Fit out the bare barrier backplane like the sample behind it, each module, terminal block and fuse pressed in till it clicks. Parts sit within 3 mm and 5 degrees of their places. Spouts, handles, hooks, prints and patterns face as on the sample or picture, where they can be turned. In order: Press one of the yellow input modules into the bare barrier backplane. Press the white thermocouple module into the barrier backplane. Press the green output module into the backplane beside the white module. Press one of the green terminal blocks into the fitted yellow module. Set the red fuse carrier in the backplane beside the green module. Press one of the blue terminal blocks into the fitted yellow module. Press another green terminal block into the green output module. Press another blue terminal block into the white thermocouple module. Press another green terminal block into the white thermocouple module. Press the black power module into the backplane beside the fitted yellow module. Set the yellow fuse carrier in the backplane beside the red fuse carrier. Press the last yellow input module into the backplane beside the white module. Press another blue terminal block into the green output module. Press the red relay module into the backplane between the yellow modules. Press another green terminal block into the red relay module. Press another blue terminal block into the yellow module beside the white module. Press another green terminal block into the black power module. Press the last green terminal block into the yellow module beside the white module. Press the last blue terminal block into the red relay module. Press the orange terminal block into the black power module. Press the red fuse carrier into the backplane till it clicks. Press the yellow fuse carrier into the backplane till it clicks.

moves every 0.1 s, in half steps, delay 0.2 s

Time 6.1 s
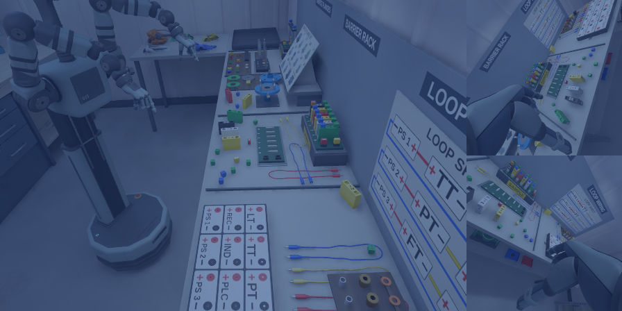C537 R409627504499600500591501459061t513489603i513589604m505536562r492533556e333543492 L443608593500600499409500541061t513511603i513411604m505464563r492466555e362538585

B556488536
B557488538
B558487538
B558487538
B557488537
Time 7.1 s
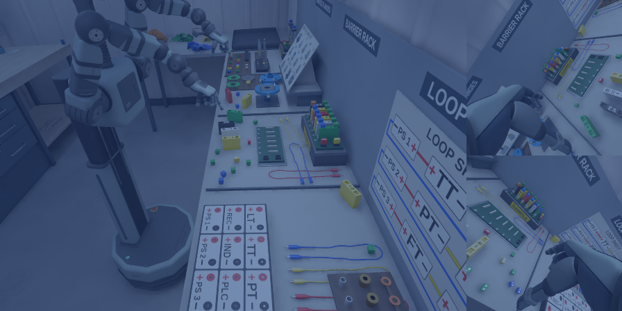C537 R474627502499600500599501485061t513489603i513589604m505536562r492533556e403542471 L482608597500600499401500515061t513511603i513411604m505464563r492466555e406538567

B539491525
B533492522
B528494519
B522495515
B516496510
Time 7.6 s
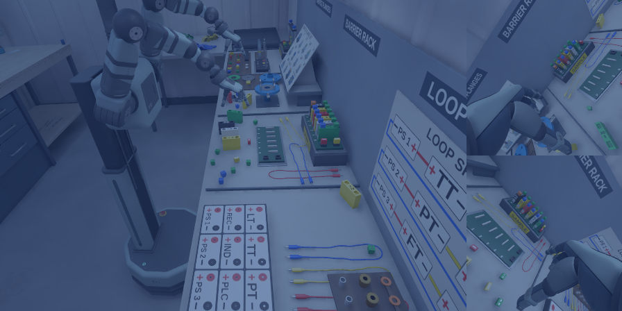C537 R497627506499600500600501494061t513489603i513589604m505536562r492533556e428542468 L495608602500600499400500506061t513511603i513411604m505464563r492466555e421538565

B509498506
hold
hold
hold
hold
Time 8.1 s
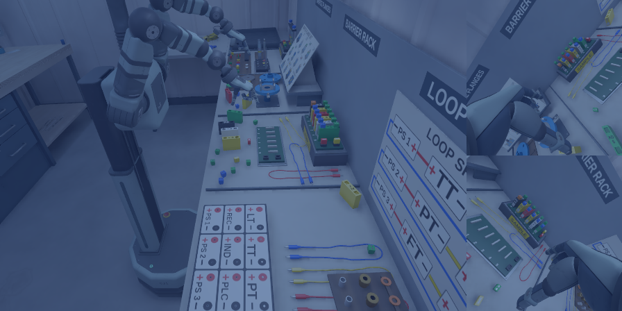C537 R503627508499600500600501497061t513489603i513589604m505536562r492533556e433542468 L499608603500600499400500503061t513511603i513411604m505464563r492466555e425538564

hold
hold
hold
hold
hold
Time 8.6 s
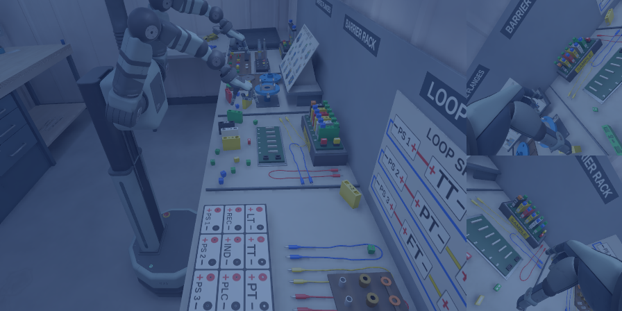C537 R503627508499600500600501497061t513489603i513589604m505536562r492533556e434542468 L499608603500600499400500503061t513511603i513411604m505464563r492466555e425538564

hold
hold
Le492496512
Le482492520
R496500500500498500500t500502501i500498501 L498500498500498500500t500498501i500502501e484492520
